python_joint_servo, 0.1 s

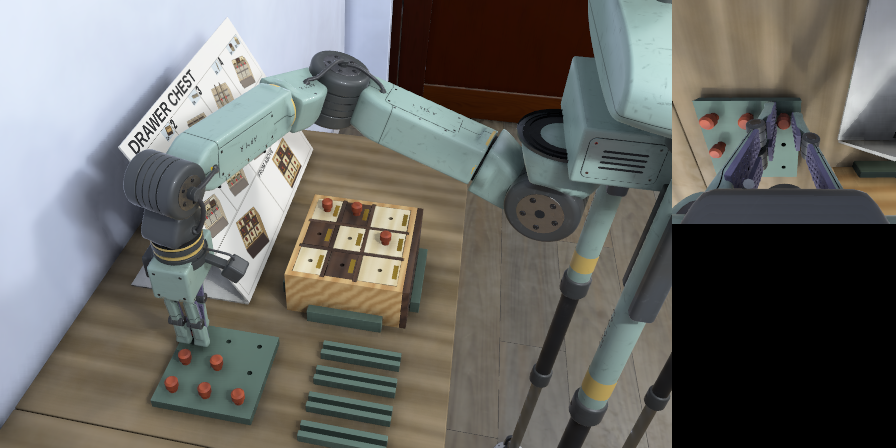R joints 16 106 -84 90 -74 96 -105, 692 275 37, 0 0 -100, 0 -100 0, 18. Torso joints 578. Base. Camera 383 802 720, 16 -74 -65, -98 -21 0
arm.servo_j([0.279, 1.842, -1.466, 1.564, -1.299, 1.675, -1.825])
arm.gripper.move(0.018)
torso.move(0.578)
base.move(0.000, 0.000, 0.000)

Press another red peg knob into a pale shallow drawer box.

arm.gripper.move(0.007)
